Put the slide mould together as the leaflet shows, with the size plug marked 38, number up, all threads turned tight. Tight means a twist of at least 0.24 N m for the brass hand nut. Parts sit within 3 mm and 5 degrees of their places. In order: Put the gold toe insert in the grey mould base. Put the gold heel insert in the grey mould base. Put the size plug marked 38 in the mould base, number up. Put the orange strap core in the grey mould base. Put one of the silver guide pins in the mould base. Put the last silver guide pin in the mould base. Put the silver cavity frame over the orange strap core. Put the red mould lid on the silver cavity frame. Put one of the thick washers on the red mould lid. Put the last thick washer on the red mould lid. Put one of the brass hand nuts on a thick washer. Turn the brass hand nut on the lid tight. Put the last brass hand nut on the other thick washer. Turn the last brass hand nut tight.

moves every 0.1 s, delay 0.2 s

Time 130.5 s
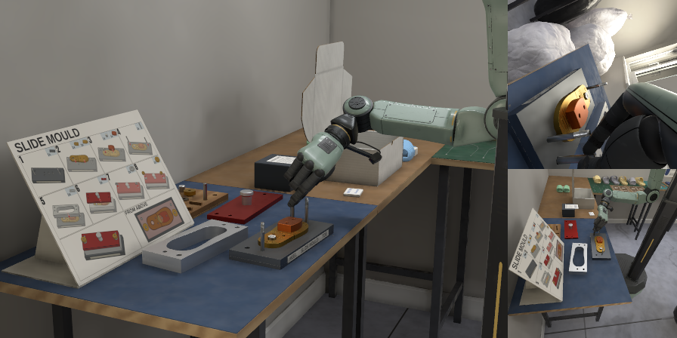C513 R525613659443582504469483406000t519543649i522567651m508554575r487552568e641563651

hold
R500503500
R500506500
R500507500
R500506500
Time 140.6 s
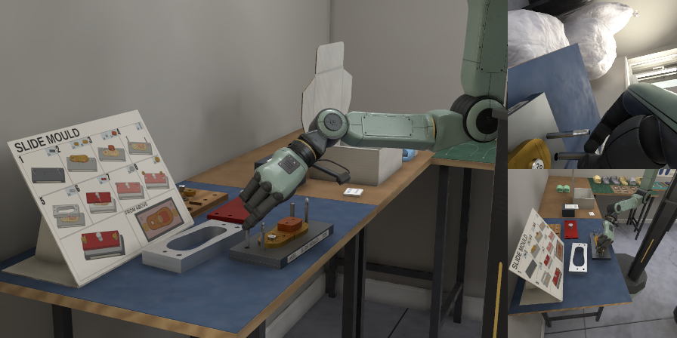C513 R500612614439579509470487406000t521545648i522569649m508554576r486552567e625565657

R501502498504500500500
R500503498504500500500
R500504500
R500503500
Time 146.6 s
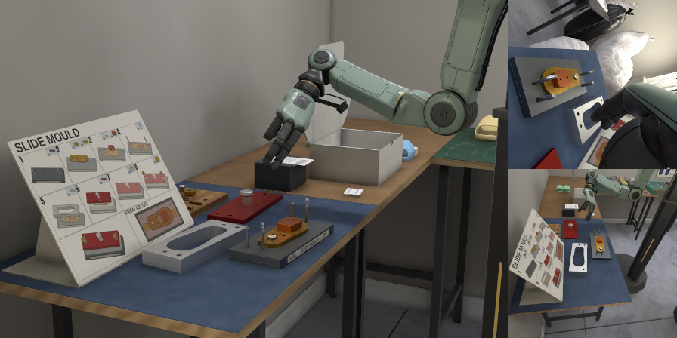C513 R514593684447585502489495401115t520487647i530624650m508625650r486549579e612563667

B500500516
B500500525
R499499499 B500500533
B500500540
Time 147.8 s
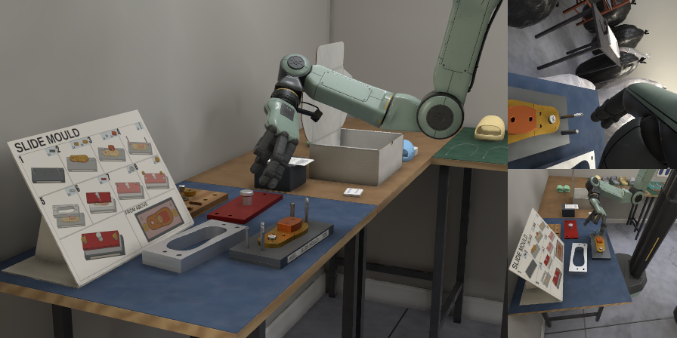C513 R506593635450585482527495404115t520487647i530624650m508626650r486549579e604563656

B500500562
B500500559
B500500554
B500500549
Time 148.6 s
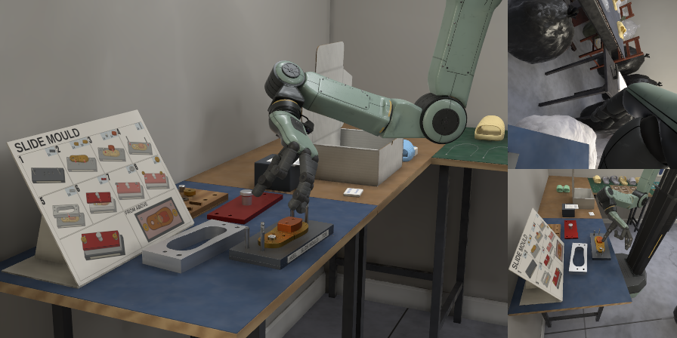C513 R514593595458585468555495417115t520487647i530624650m508626650r486549579e600563646

B500500511
R500500501500501500500 B501500507
B504500514
B509500528
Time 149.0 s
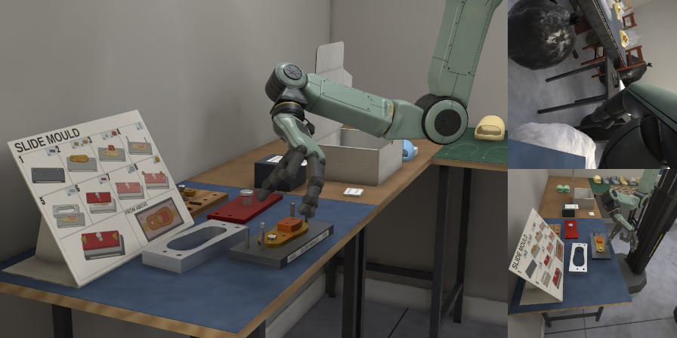C513 R517593588460585466559495420115t520487647i530624650m508626650r486549579e600563643

B513500541
B514501546
R499500499500499500500 B513500543
B510500532
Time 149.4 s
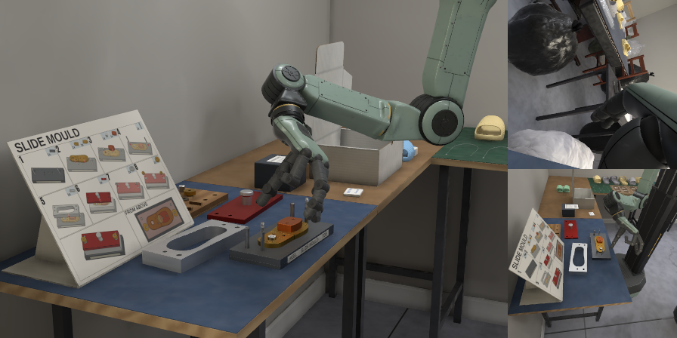C513 R518593579463585462566495425115t520487647i530624650m508626650r486549579e597563642

R502499500500500500500 B505500518
R501500501
hold
hold
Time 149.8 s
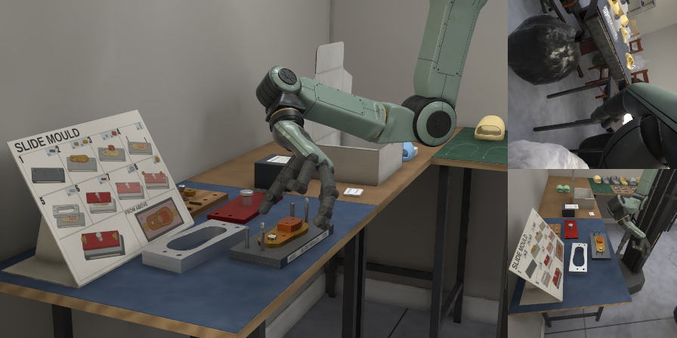C513 R520593570467585459573495431115t520487647i530624650m508626650r486549579e593563638

hold
hold
hold
hold
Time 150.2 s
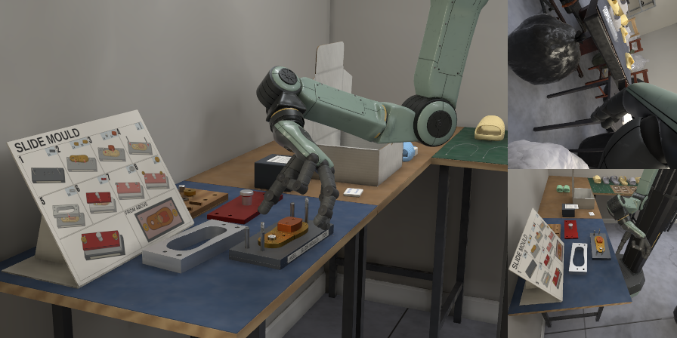C513 R520593570467585459572495431115t520487647i530624650m508626650r486549579e593563638

hold
R500505500e500505500
R500512500e500512500
R500514500e500514500
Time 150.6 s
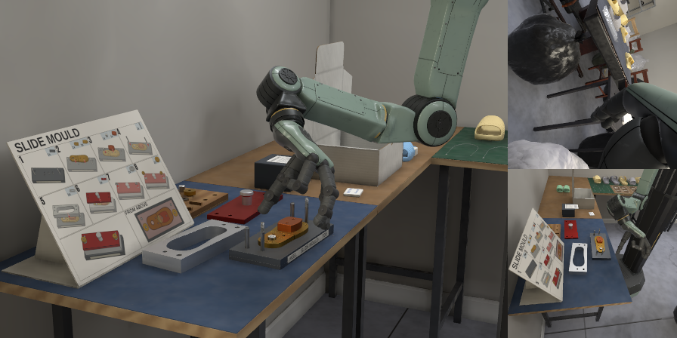C513 R520594570467585459572495431115t520487647i530624650m508626650r486549579e593564639

R500509500e500510500
hold
hold
hold
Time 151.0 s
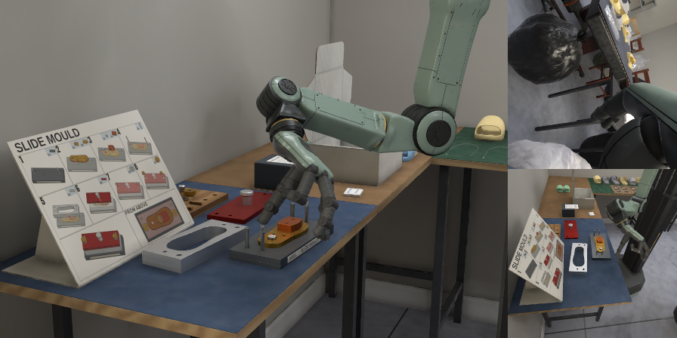C513 R520598570467585459572495431115t520487647i530624650m508626650r486549579e593568639

hold
R487504508500499501500t500502501i500499500m500497500
R473508516499498501500
R465510522498498502500m500498500
R462511525498497503500
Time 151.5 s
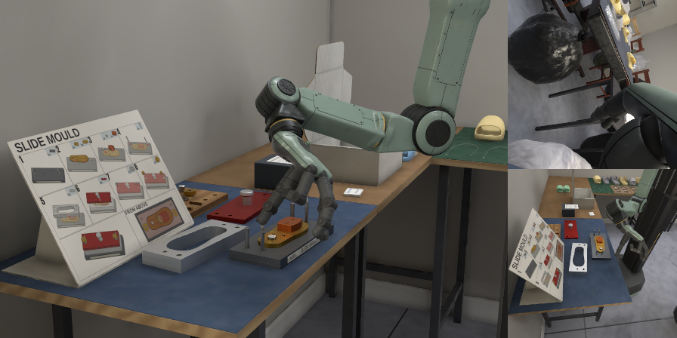C513 R516599572466584459573496432115t520488648i530621650m508624650r486549579e589567638

R462512528499496504500
R462511529500496504500
R464511530502496503500
R466512532504496502500
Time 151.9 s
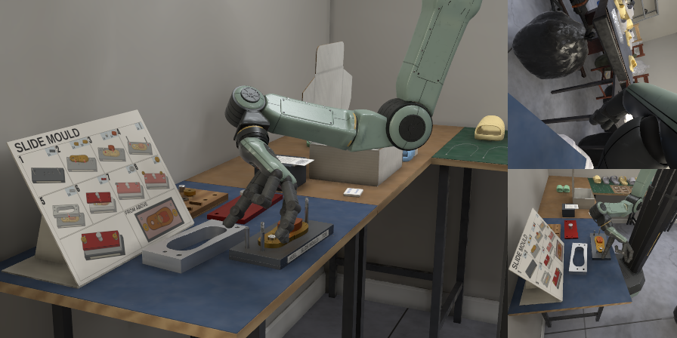C513 R499604583465582454577497436113t520489648i530618651m508623650r486549579e575563640

R468512535505496502500
R471511537505496502500
R476510540507496499500
R480510541508496496500
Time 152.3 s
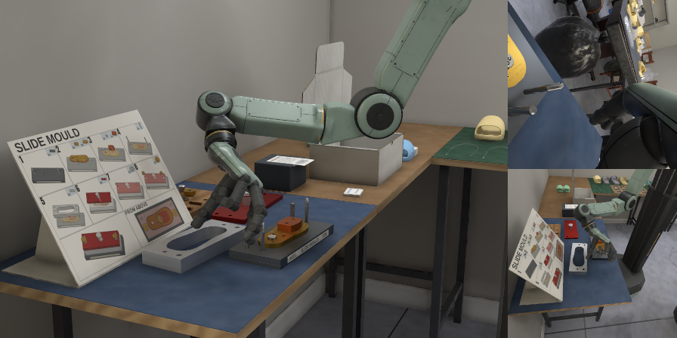C513 R486609596466582454581501441113t520489648i530618651m508623650r486549579e564559642

R483509538507497494500
R484508534506498494500
R487510528505498495500
R492515518503499496500
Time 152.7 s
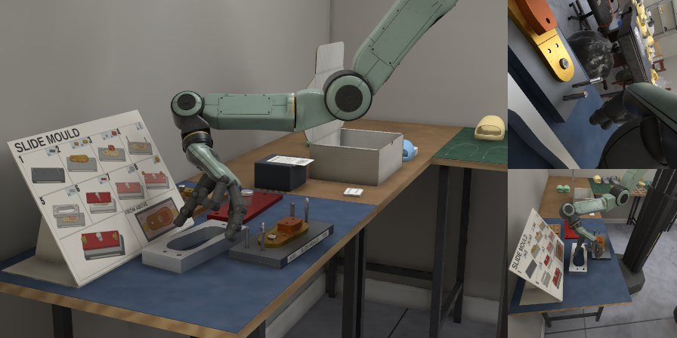C513 R476614615474588460585502447113t520489648i530618651m508623650r486549579e545546648

R497514509502500498500
R499507503
hold
hold
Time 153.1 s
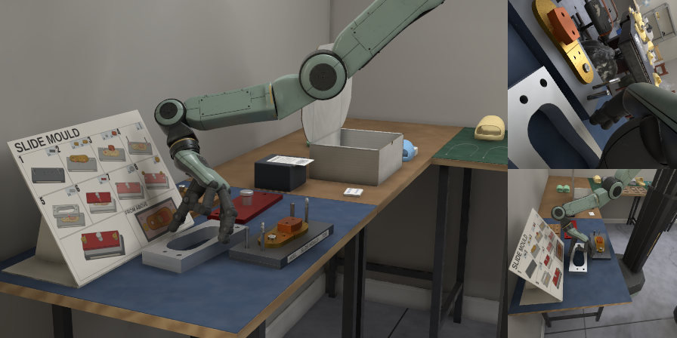C513 R473620622479590463586499449113t520489648i530618651m508623650r486549579e538540650

R501505504501501500500
R501510508
R501511507501501500500
R500510503
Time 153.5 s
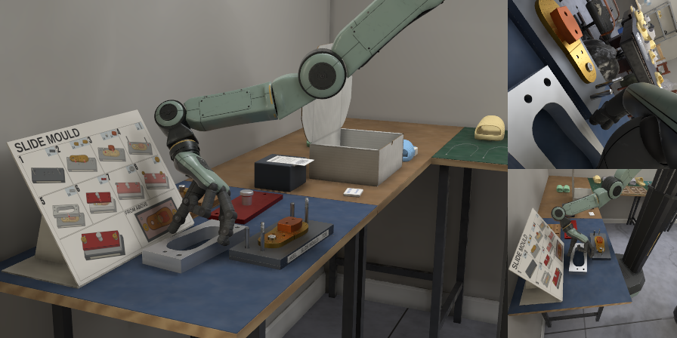C513 R473621624478591464585500448113t520489648i530618651m508623650r486549579e537539650

R500506501
R499502501i501505498
Ri501505498
Ri502506498
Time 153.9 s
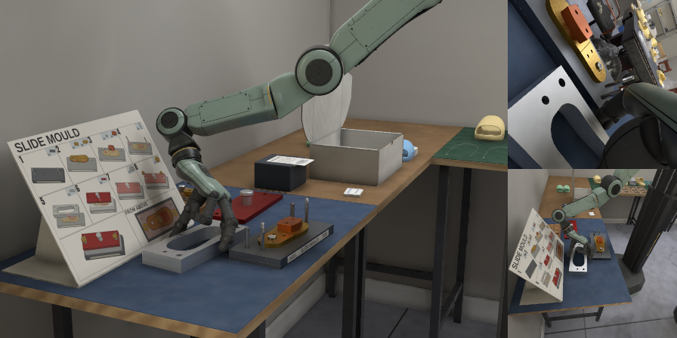C513 R473624625478591465585500447113t520489648i530620651m508623650r486549579e536538651

Rt500501500i501504498m500498500
R499501500t500505500i501503499m500495500
R499501501t500507500i500502499m500495500
Rt500506500m500495500
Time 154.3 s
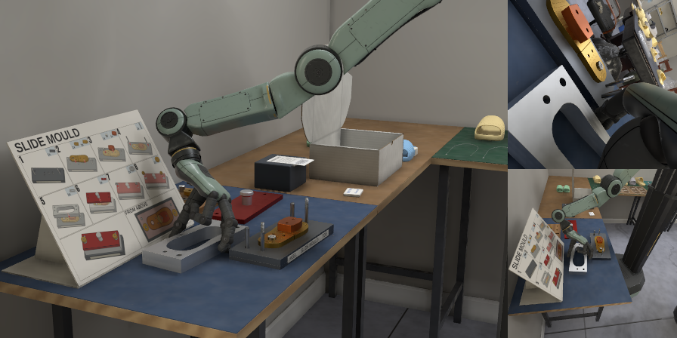C513 R473625625478591465585500447114t520490648i531622650m508623650r486549579e536538651

Rt499506500m500495500
Rm500495500
Rt500501500m500495500
Rm500495500
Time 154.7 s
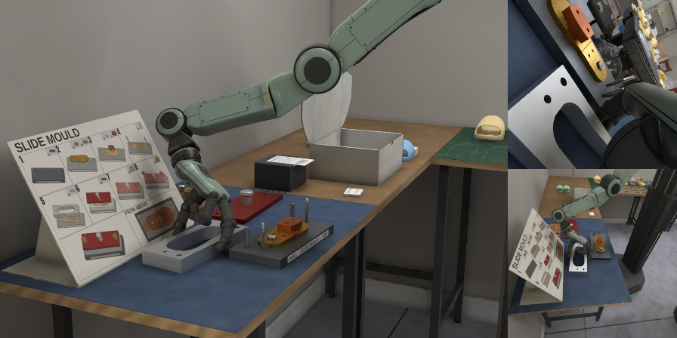C513 R473625625478591465585500447102t520497648i530622650m508615650r486549579e536537651

Rt500515501i500496501m500495500r500500499
Rt501528501i500490503m500490500r500500496
Rt501539499i500485503m500484499
Rt501537499r500500496
Ri500486503m499482499r500500497
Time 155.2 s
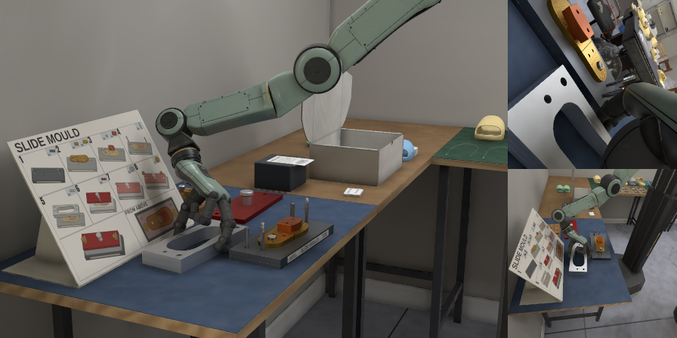C513 R473625625478591465585500447097t520500649i530619651m508613650r486549576e535537651

Ri500488502r500500497
Rr500501497
hold
R500499500t501536498r500501497
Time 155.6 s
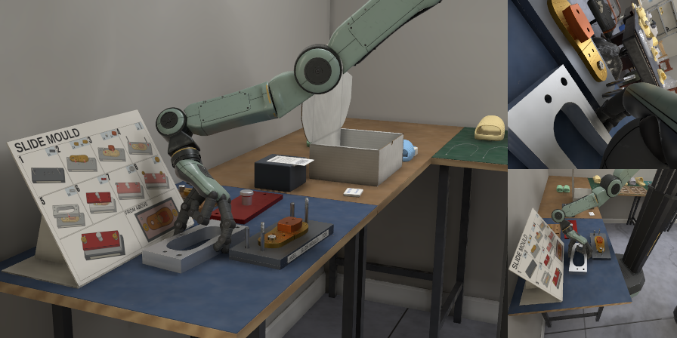C513 R473625625477591465585501447096t520500649i530618651m508613650r486549573e536537651

R500493499500503500500
R501486499499507500500i500490502r500501497
R503480500499510500500
R505479501500513500500
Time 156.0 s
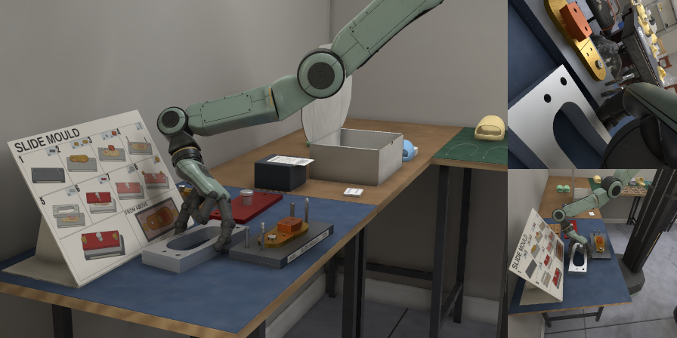C513 R473623625476591467582501443095t521501649i530617651m509614650r486550569e540542651

R508478500500515500500
R509478500499516501500
R509481500499518501500
R508484500499519501500t498535498m499481498r500501499
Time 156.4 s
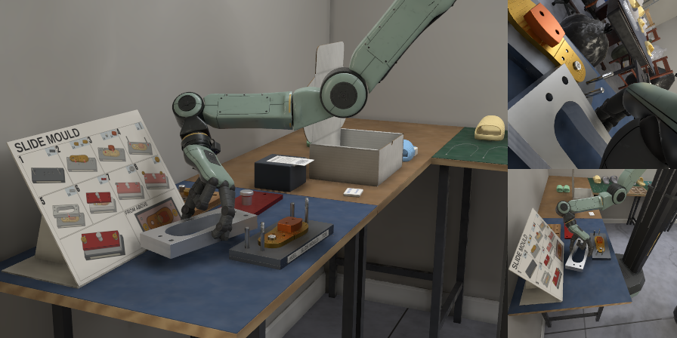C513 R475615625469591473567501426096t521501649i530618651m509614650r486551568e554553651

R508485500499518501500
R507485499499518501500
R507485499499518500500
R508486499500518500500
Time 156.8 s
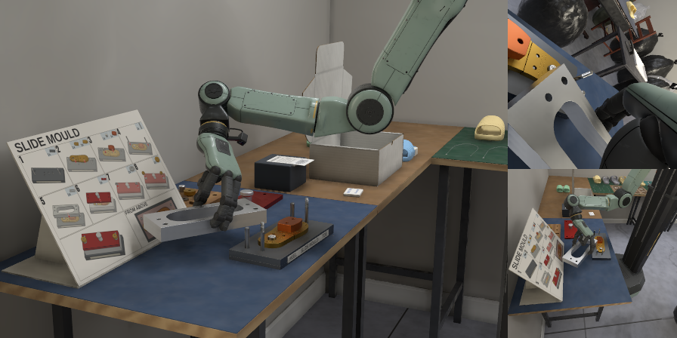C513 R478609626462591483543501410096t521501649i530618651m509614650r486552567e567560650

R508487499500518501500
R507487499500518501500
R507487500500518501500
R507487500499518501500
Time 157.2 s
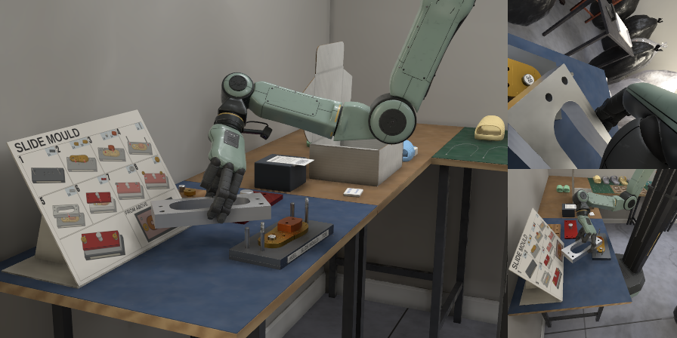C513 R481605626459591494516501401096t521501649i530618651m509614650r486552567e579565648

R506489499499514501500
Rt497535498i501489503
hold
hold
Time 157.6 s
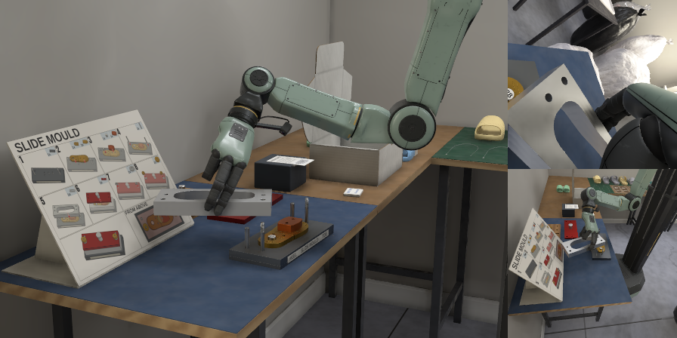C513 R483602626458591502496500400096t521501649i530618651m509614650r486552567e586567647

R504493500500508500500
R507489500500516500500
R509487499500518501500
R509487499500518501500
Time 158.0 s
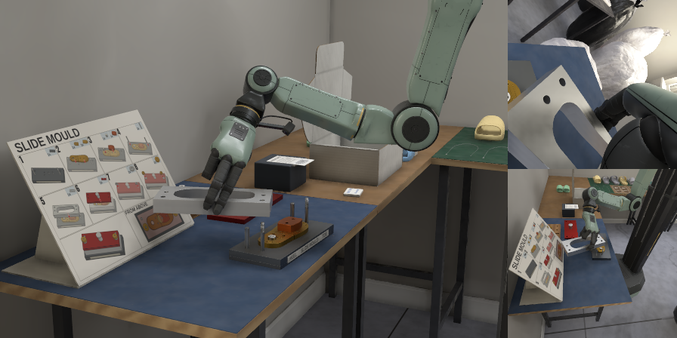C513 R484600626459591507484501401097t519501649i531620651m509614650r486552567e590568646

R508489499500518501500
R507489499500519501500
R508489499500519500500t500535498i499486503m499481499
R509489499501518500500
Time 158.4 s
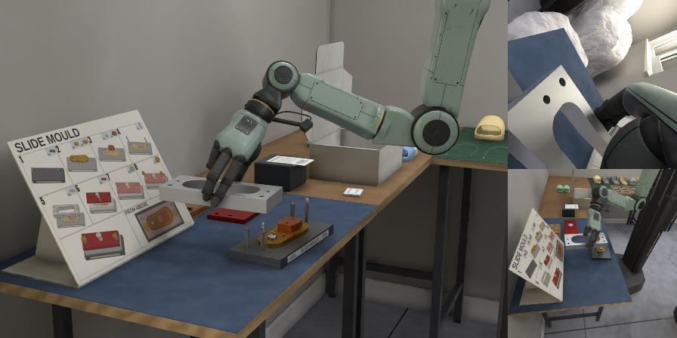C513 R487597626462591518457500410097t519501649i531620651m509614650r486552567e599569645

R509490500501518501500
R508490500500518501500
R509491500500518501500
R509492499500518501500
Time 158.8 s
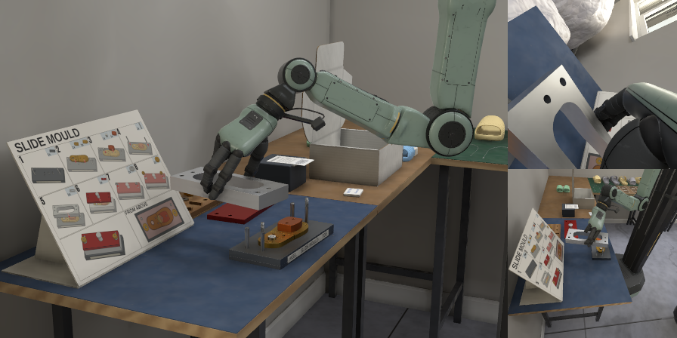C513 R491593627469591529433501426097t519501649i531620651m509614650r486552567e605569644

R510493499500518501500
R511494500500518500500t501535498
R511495500501518500500
R511497500501518500500
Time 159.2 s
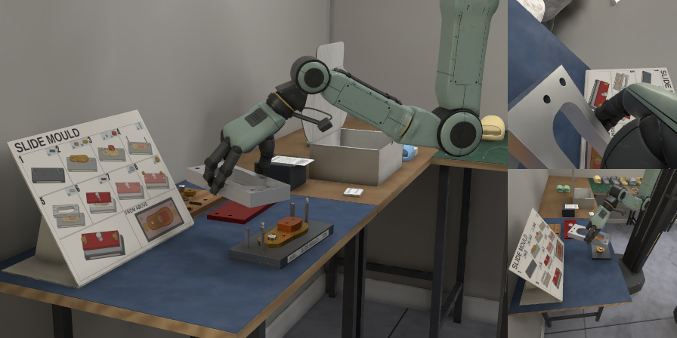C513 R495592627478591536415500447097t520501649i531620651m509614650r486552567e609569644

R511498500500518500500
R511498501500518500500
R511498501501518500500
R511499500501518500500
